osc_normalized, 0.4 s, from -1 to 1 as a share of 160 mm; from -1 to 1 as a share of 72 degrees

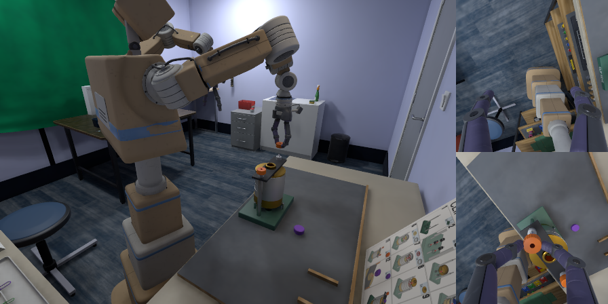R 439 -304 275, 0 0 -100, -28 -96 0, 26, tips 0 -21 146, 0 22 146. L 411 149 353, 0 0 -100, 0 -100 0, 126, tips 0 75 146, 0 -74 147. Base. Camera -229 -866 590, 55 74 -38, 81 -59 0

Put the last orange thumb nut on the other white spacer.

[-0.003, 0.003, -0.059, 0.000, 0.000, 0.000, 0.82, 0.000, 0.000, 0.000, 0.000, 0.000, 0.000, 0.000, 0.000, 0.000, 0.000, 0.000, 0.000, -1.00, 0.000, 0.000, 0.000, 0.000, 0.000, 0.000, 0.000, 0.000, 0.000]
